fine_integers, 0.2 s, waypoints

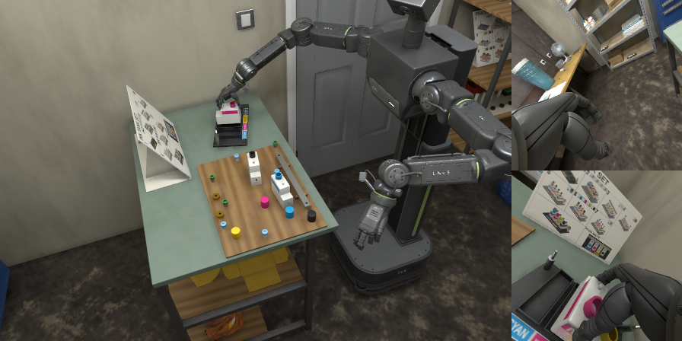R 615 -439 132, 0 0 -100, 95 -32 0, 79, tips 13 -7 104, 20 86 105, 5 83 106, -9 36 47, -19 36 42. L 469 484 234, 0 0 -100, -83 -56 0, 39, tips 13 -14 104, 20 -65 105, 5 -65 105, -8 -34 56, -18 -33 50. Base. Camera 894 1025 1127, -18 -70 -69, -95 31 -7
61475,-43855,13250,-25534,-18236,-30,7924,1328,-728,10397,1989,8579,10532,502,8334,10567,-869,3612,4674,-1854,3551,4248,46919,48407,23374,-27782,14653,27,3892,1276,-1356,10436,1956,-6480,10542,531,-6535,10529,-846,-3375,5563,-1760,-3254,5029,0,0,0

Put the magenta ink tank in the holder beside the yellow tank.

61476,-43844,12870,-25569,-18269,-25,6506,1542,3780,10186,1866,6682,10747,514,6549,10437,-894,3541,4734,-1789,3459,4246,46877,48428,23362,-27775,14695,35,3857,1288,-1408,10446,1965,-6418,10551,528,-6554,10533,-856,-3392,5557,-1735,-3251,5038,10,-7,-1
